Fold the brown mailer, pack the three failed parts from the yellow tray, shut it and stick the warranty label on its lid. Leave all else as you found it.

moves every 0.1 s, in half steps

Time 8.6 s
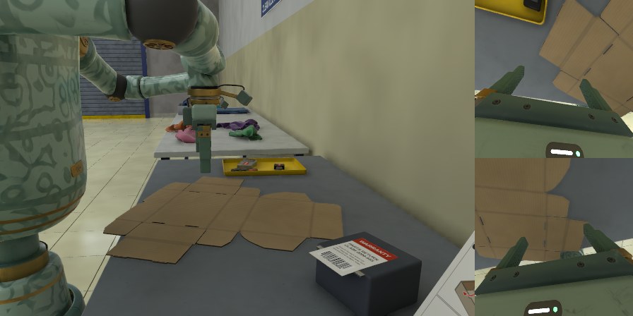C513 R481546434499600500506500400110e475478363 L468558540500600501507501400110e397507553

hold
R498500499
R496500502502502501500
R488500506505506506500 L498498499
R482500511507510510500e500502497 L498498499
R477500515511514513500e501498496
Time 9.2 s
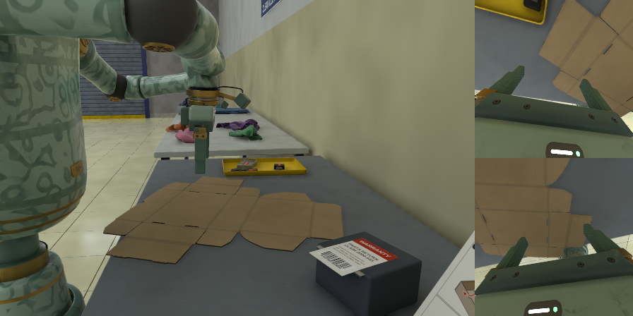C513 R478546436494600505500505400110e475479362 L468557540500600501507501400110e397507553

R469498522514520518500e500504493
R462498524515524523500e500508490
R458492531517528527500e499510492
R451488536518534533500e498510489
R450480541520540540500e499508484
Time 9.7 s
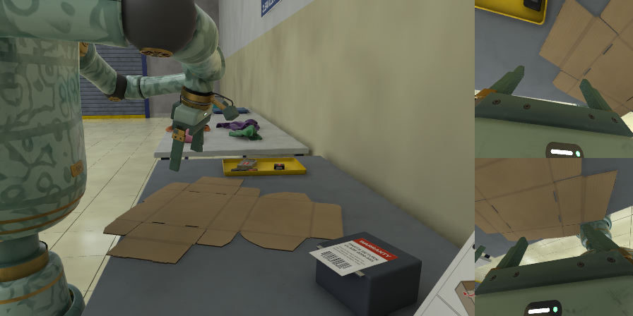C513 R467544445473593524470516406110e475481360 L468557540500600501507501400110e397507553

R450472545521546545500e499514482
R453460550521550550500e497516483
R460450555519554556500e497516483
R469440556518560563500e497516480
R483428557518564570500e497516478
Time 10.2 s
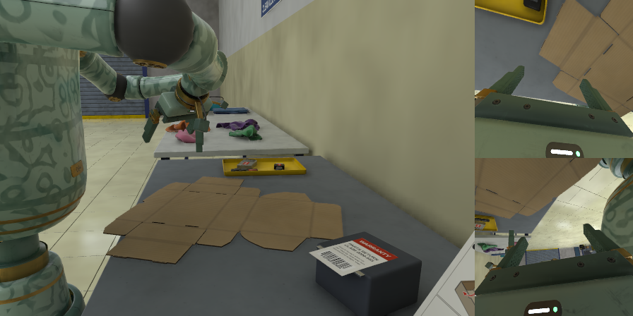C513 R456530459452565559422500437110e475484356 L468558540500600501507501400110e397507553

R499416556515566578500e495518479
R519412551513568584500e495518479
R543410546514570589500e495518476
R567412537513572594500e493518475
R590420526511574600500e493518475
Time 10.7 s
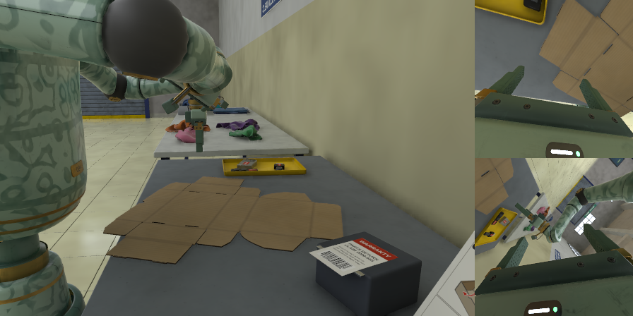C513 R468507472469520593426433489110e473488350 L468557540500600501507501400110e397507553

R606434511510572604500e492520474
R618452495512572608500e492518474
R628474477513572611500
R627502462510568611500
R621526447512568613500
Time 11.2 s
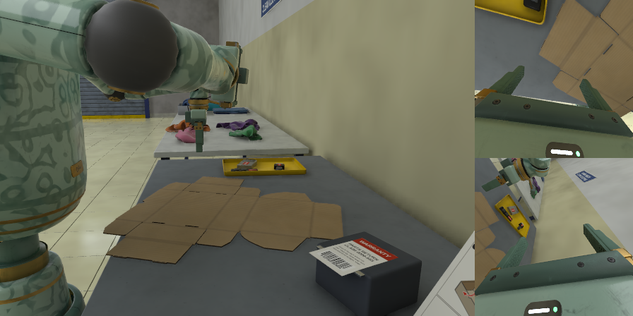C513 R501500467524507597522402502110e472491344 L468557540500600501507501400110e397507553

R606550434512570613500
R587568422508568610500
R563582417506566606500e492506477
R541592414506566604500e491506478
R515596412503564597500
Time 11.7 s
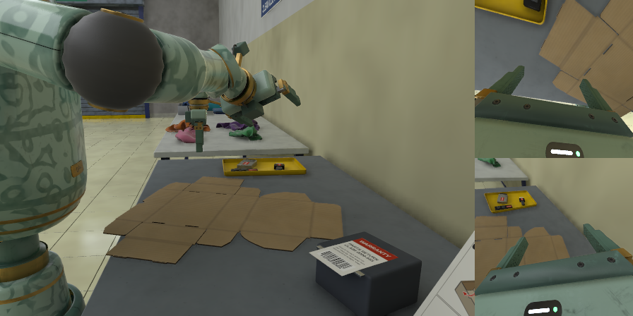C513 R519521446554545572584466458110e469495337 L468557540500600501507501400110e397507553

R492594412498560590500
R473590411496558586500e491508481
R461580412491556580500e490510480
R452568413487552572500e490506483
R449558411482548566500e490504480
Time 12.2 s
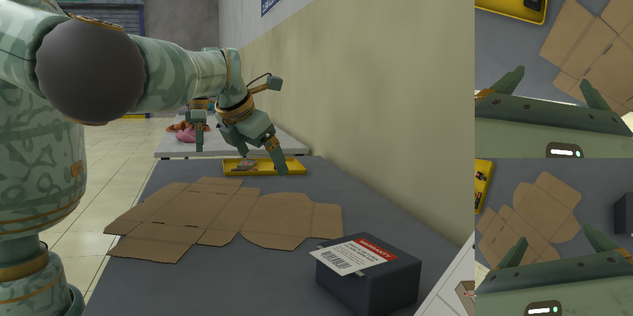C513 R510543422534584542555518419110e466497331 L468557540500600501507501400110e397507553

R451546407477540555500e490504480
R461534407475534544500e488504479
R472522410475526534500e488504479
R478516415475520527500e488504479
R485512419477516521500e489502482
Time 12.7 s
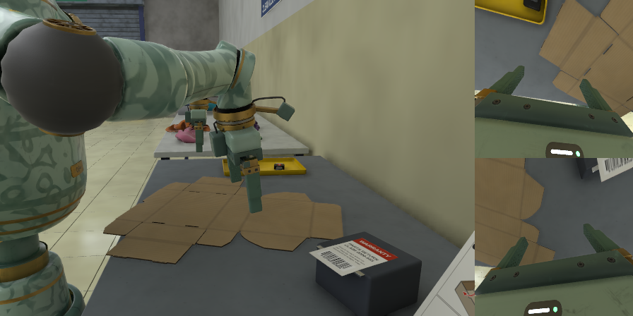C513 R501551398510598516525513404110e462499325 L468558540500600501507501400110e397507553

R492506427481512516500e490500483
R493502435483510513500e491500486
R495502446486508509500e493502490
R496500458488506506500e496500492
R496500468489504505500e496500495
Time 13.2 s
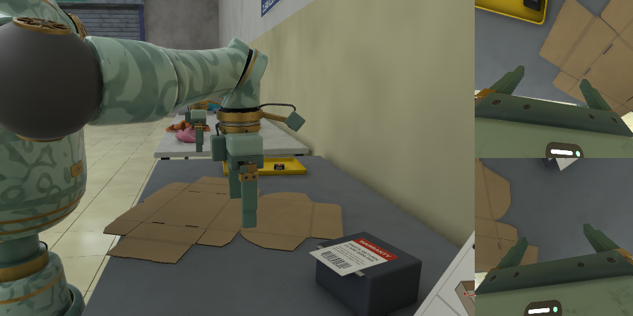C513 R500552383501600502516502401110e459499321 L468558540500600501507501400110e397507553

R500498480e498500499
R500498490496500502500
R498500496499500502500
hold
hold
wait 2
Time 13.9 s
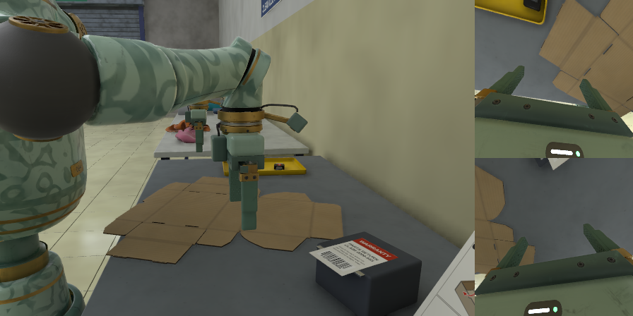C513 R500552381500600500516500401110e459499320 L468557540500600501507501400110e397507553

R499498502500500500460 L512494449500498500478
R499498502500500500460 L524490396500496500460
R501500498500500500460 L529486380500496500476e565530473
R501500498500500500460 L529486380500496500474e570532465
R500498500500500500460 L529488380498494499500e577526460
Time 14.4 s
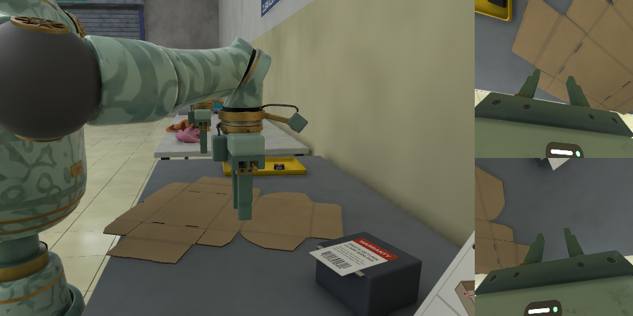C513 R500551381500600500516500401030e459499321 L474555516499600501510501400044e410513547

R497498500500500500470 L529488380498494499478e580520455
R498500499 L527488381e582516449
L530486381498496499478e583510441
L529488382498494499500e582506436
L526488390497494500500e573502434
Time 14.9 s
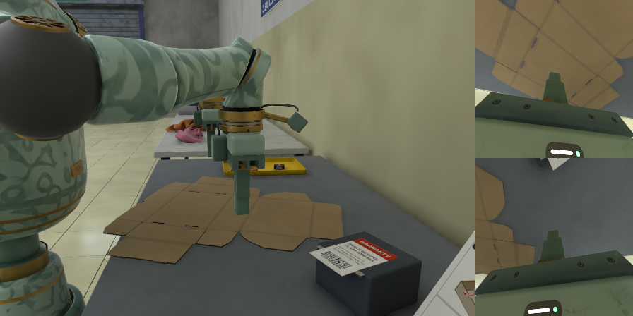C513 R500551381500600500516500401000e459499321 L482552483500600501515501401000e433516532

L514492433
L504496478
hold
hold
hold
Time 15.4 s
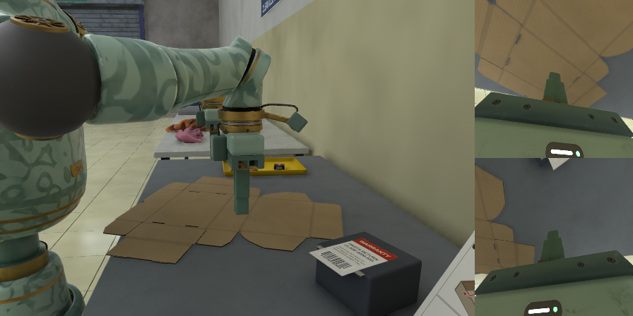C513 R500551381500600500516500401000e459499321 L484551474500600500516500401000e439516527

hold
B500501499
B499506496
B497513492
B495519488
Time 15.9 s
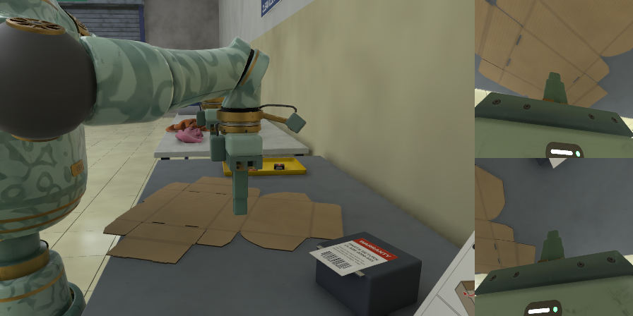C513 R499552381500600500515500401000e457499322 L484551475500600500515500401000e439516529

B494525485
B493531481
B492536477
B491540475
B490545473
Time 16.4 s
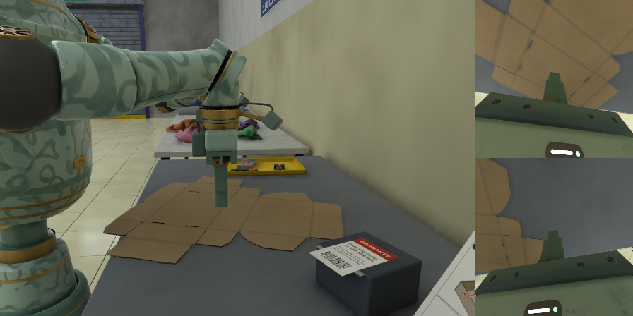C513 R490552390500600500507500400000e444499334 L483551485500600500507500400000e442516541

B490547471
B490550469
B490551468
B489552467
B489551468
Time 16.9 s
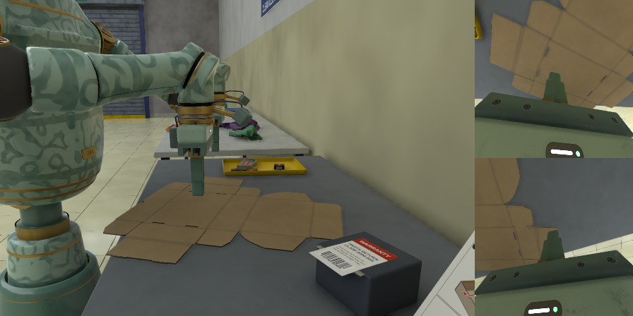C513 R479551405500600500495500400000e427499355 L484551500500600500495500400000e450516561

B489550469
R500500500 B490549469
B490547471
B491543474
B491538476
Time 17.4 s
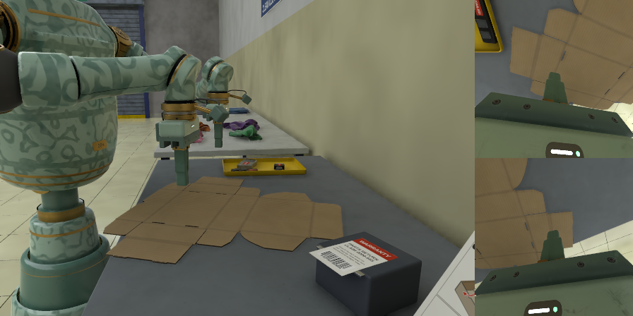C513 R470551420500600500484500401000e413499376 L486551514500600500484500401000e459516578

B492533479
B494528482
B495523486
B496516490
B498510494
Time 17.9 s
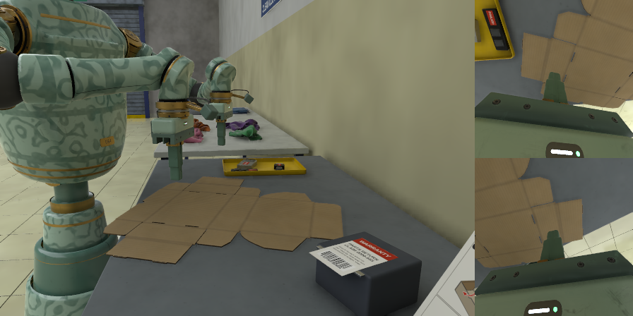C513 R466551429500600500477500403000e406499388 L487551521500600500477500403000e465516587

hold
hold
hold
hold
hold
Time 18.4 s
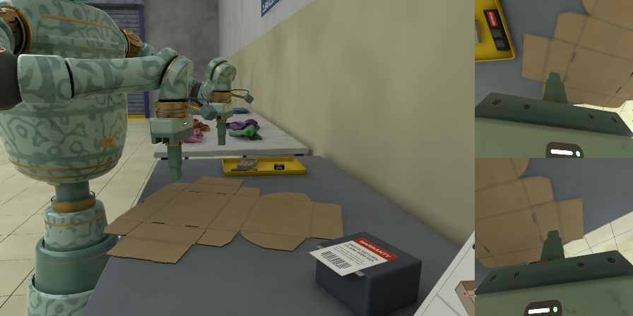C513 R466552429500600500477500403000e406499389 L488551521500600500477500403000e465516587

hold
hold
E497497
E479481
E452456
E430436
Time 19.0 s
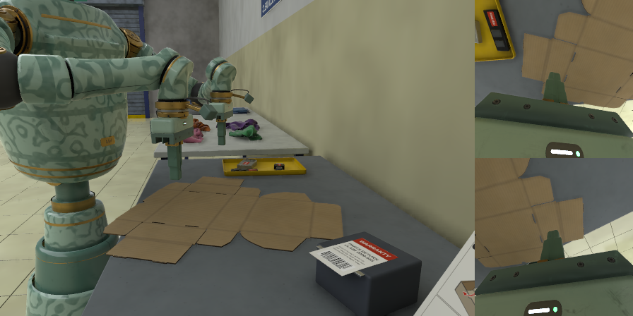C513 R466551429500600500477500403000e406499389 L488551521500600500477500403000e465516587

E427433
E446451
hold
hold
hold
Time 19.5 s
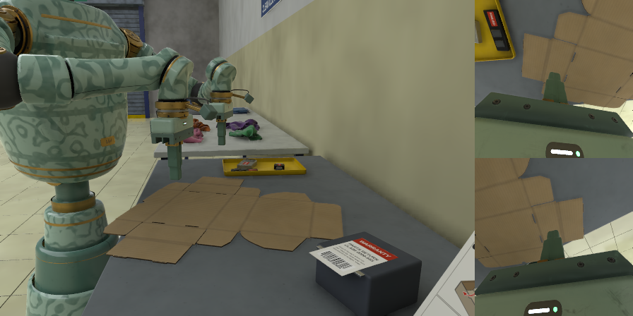C513 R466552429500600500477500403000e406499389 L488551521500600500477500403000e465516587

hold
hold
hold
R516536482500498496500 L529536505500502496500
R535574466499496494500 L557574510497506492500
R542588459499496492500 L566588513497508492500
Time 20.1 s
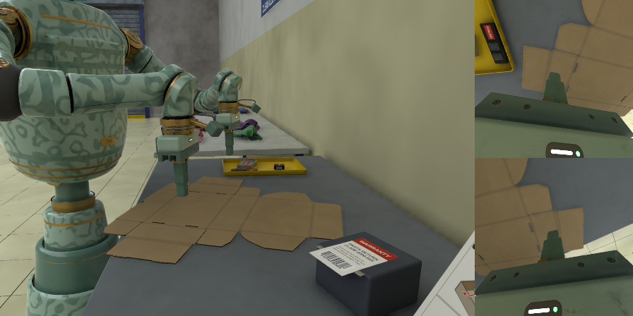C513 R471562424502600500479501402000e405504391 L495562523502600499474499403000e461522586

R542588457497496490500 L566588515499508492500
R540588459497496490500 L566588515499506490500
R536580462497496492500 L562584515497506490500
R521550476497498494500 L539550510497506492500
L513516505
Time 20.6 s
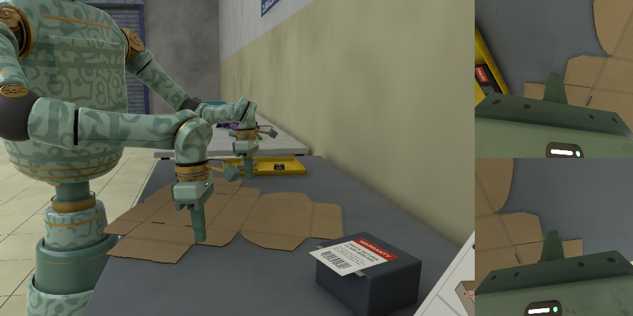C513 R480581416508600499481500402000e406513397 L509581526507600497469500405000e455530580

R500500498
hold
R500502500 L500502498
R500514504 L499514494500498500500
R501524508500498500500 L499526490
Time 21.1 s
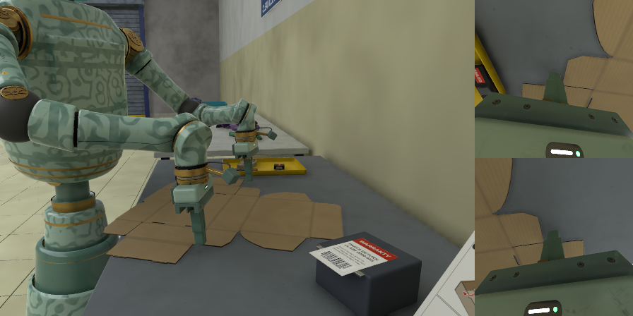C513 R480583416508600498481500402000e406514398 L509583526508600497470500405000e455531580

R503522510 L497522490500498500500
R503514508 L497512492
R501508508 L497508492
R501508508 L497508490
R502506514 L494504487
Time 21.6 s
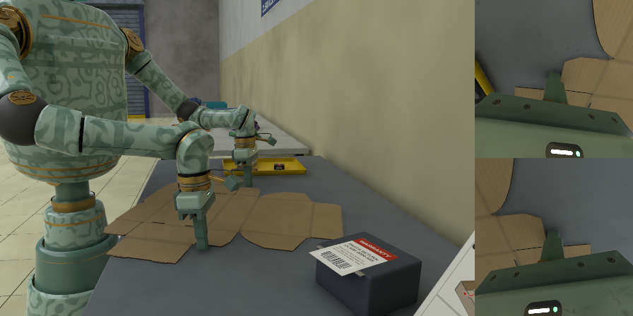C513 R481586418509600498482500402000e407516400 L509586523508600498470500405000e454532577

R504502520 L494502481
R504498514 L496502484
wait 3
R503502510
R503504510
hold
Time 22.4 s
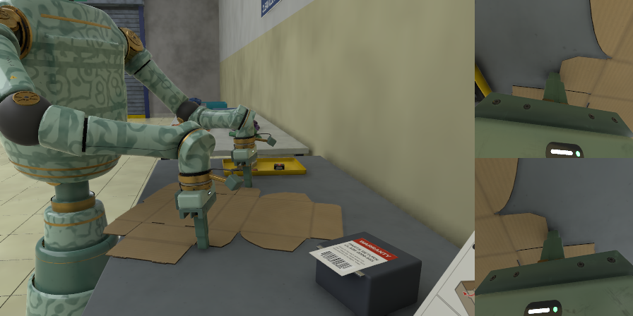C513 R481586420508600497482499402000e408516401 L508586522509600499471501404000e454532575

hold
R503498510502498484500 L497496490490500485500
R503492510502498468500 L497490488483500472500
R502482514508500461500 L494480487477500470500
R502472518514500462500 L494472485471500473500
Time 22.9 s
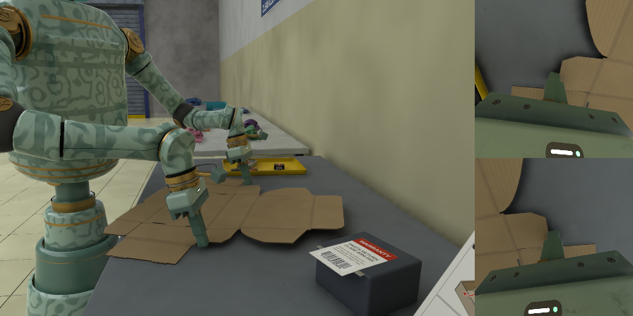C513 R481584419530596498481504402000e400518396 L509584522527596488471497404000e449535583

R505466526520502466500 L492468479464498480500
R507464531527502471500 L489464471460498488500
R509462543534504480500 L486460461462496500500
R510462553539504490500 L485462451463496510500
R514470569540502500500 L481470436464498518500
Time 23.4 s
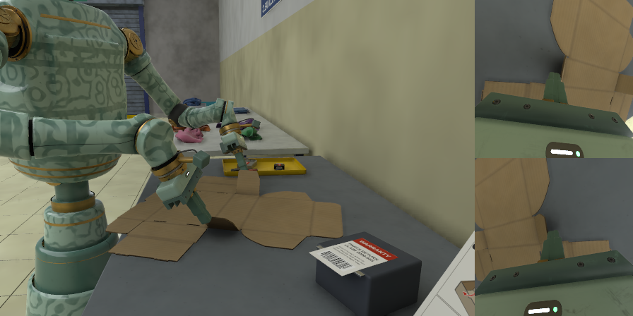C513 R483574428547586521479534408000e390518390 L506574513531586460475467409000e444536591

R518478570537498506500 L484478431468500522500e504510467
R518490568530492515500 L483490433481506526500e519504454
R515506567519486522500 L481504436495514529500e534494442
R515526561503480524500 L485524439510520521500
R514542557488478521500 L488542443519522512500
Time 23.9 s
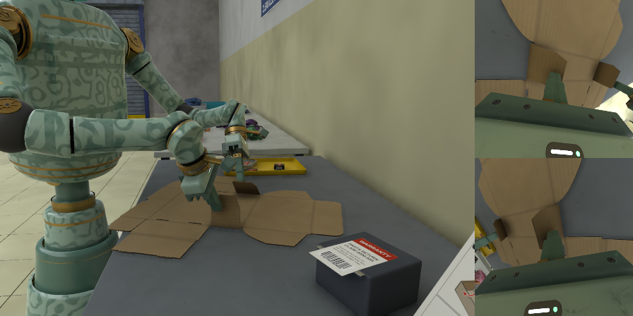C513 R487576446528588539482545412000e402519399 L502576495507588453475456414000e450536577

R509550541478488517500 L489550459527512505500
R505548526471500513500 L491546475530502499500
R501532512477504507500 L494532487524498495500
R500516504486502502500 L497516494514498496500
R500508500494502501500
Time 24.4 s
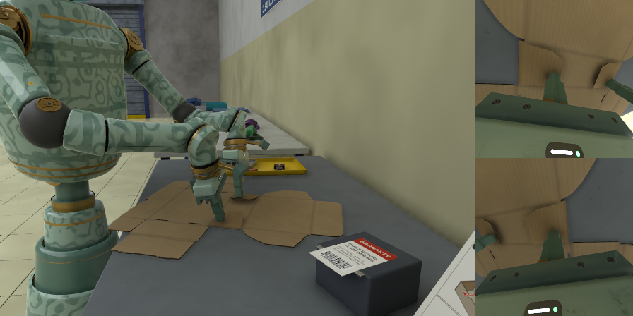C513 R488584452520595522481526405000e413519409 L501584490507596471473474407000e454534564

hold
hold
R500498498 L498506500
R501462490500500500500 L503470508502498500500
R500424480498500502500 L506432517504498500500
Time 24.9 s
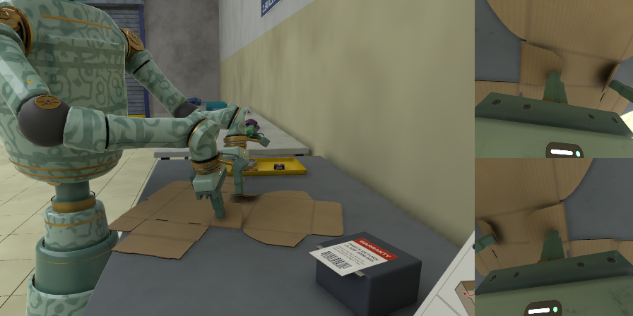C513 R489579450519596521480525405000e413518408 L501579491507596473474476407000e454533564

R489412473494500503500 L503412530506500499500
R475422471490500503500 L490424541508500499500
R447450476493502507500 L465452550510498501500
R419480481493502509500 L438480557511498505500
R407502474493500511500 L429502568511500507500
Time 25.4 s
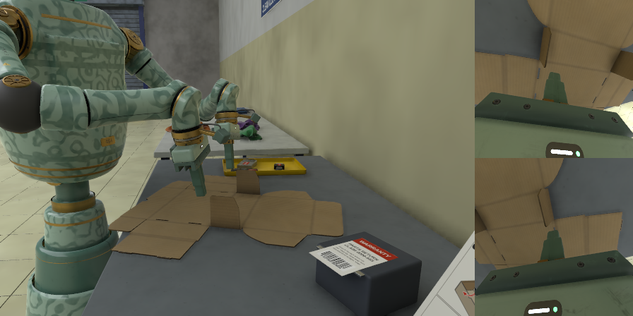C513 R475566443515598514478517404000e408510396 L492566503507598481475483405000e457530574

R406516464493500511500 L432516578513500507500
R407524458493500511500 L437524581513500507500e471504570
R407526456491500513500 L439526583513498507500e467502570
R407526456491502513500 L439526583513498507500e468496572
R407526460491502511500 L436526581513498507500e465492570
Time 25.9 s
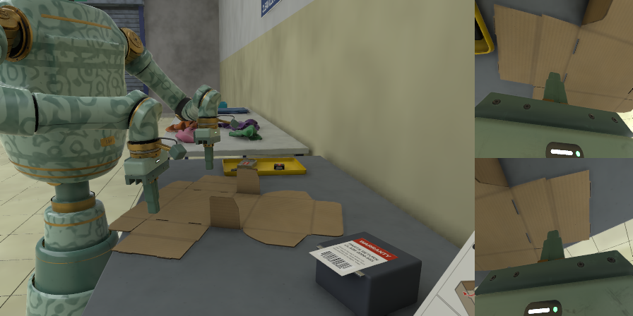C513 R450572432505600506476507403000e392508385 L476572525502600492476493403000e450530594

R408528470493504509500 L431528572511498505500e461494563
R405532482495506507500 L426530562510496503500e456496557
R405534494494506505500 L419534551508492503500e451500550
R412534502494508505500 L420534541506490501500
R446522504 L450520524
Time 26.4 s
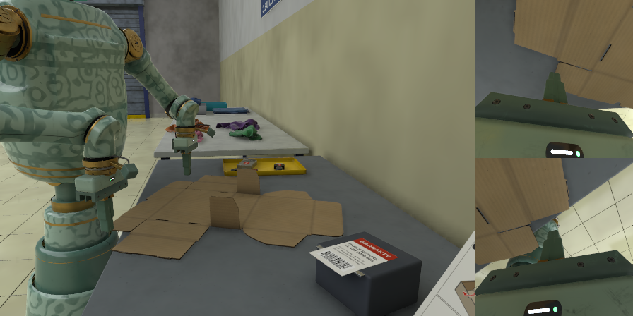C513 R426581429500600500470500404000e376508380 L456581539500600500482500402000e437529608

R482506502
L500500500
R502500500500500500500 L500500500
hold
hold
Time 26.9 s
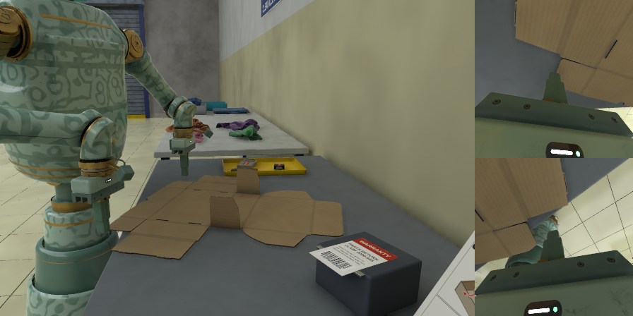C513 R425581429500600500470500405000e374508380 L455581540500600500482500402000e436529609

R499506512 L499506508
R501514526 L500514516
R500518532 L498518520500502500500
R499516528500502500500 L498516518
R500512518 L497512508
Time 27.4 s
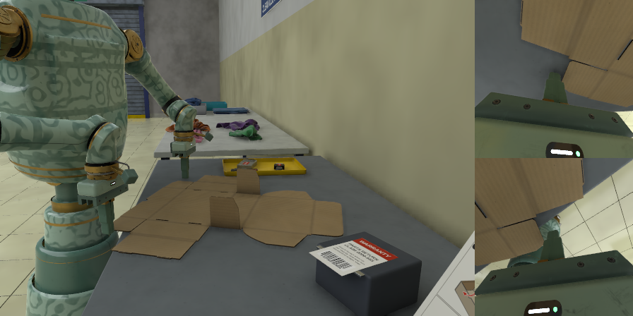C513 R425585435500600500469500405000e377512383 L455585544500600500481500402000e433528612

R501510510 L498510496
R501508506 L497510490
R501506506 L497508490
R501506506 L496504486
R503506506 L494504481
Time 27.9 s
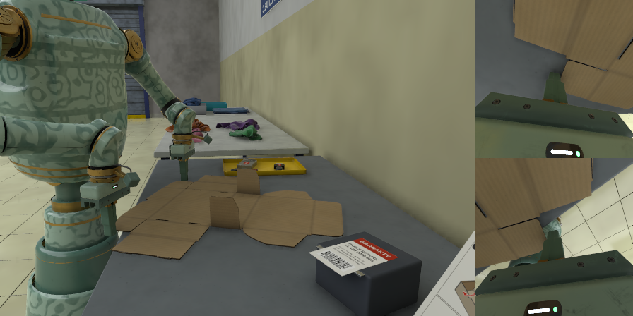C513 R426587437500600500469500405000e379514384 L454587541500600501481501402000e433530610

R503504512 L496504482
R504502518
R504500514
hold
hold
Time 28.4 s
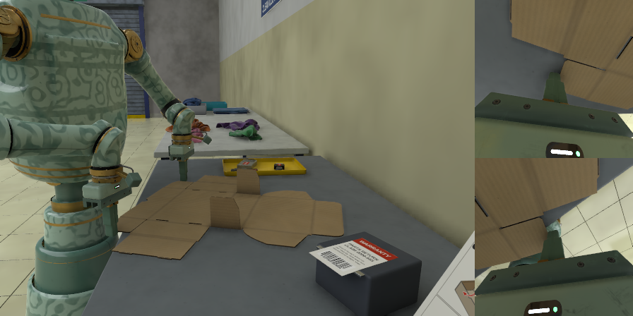C513 R426588438500600499469499405000e380515386 L454587541500600501481502402000e433531609

R503492510509500513500 L497498492498500516500
R503484512517500528500 L497492492498500532500
R506476513523500530500 L497482490494500537500
R502470516529498527500 L494474487488500538500
R502466518534496520500 L494468485480502534500
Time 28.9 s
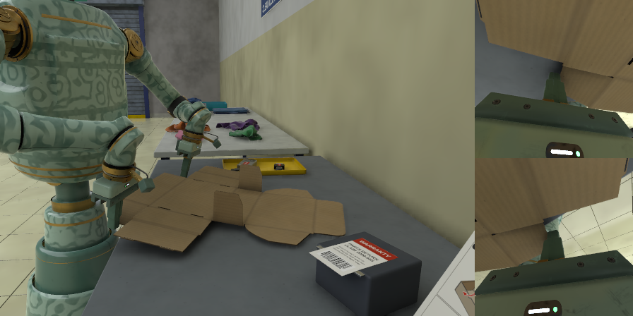C513 R427582440477596517470509405000e385513385 L453583539472596496481491402000e440529607

R504464522536496512500 L494462481475504529500e505492506
R507462529536494502500 L493460471470508519500e496500504
R510460539536492494500 L490460461465508512500e490506501
R512466553533494488500 L484464447464506506500
R515476563528498483500 L483474437466502500500
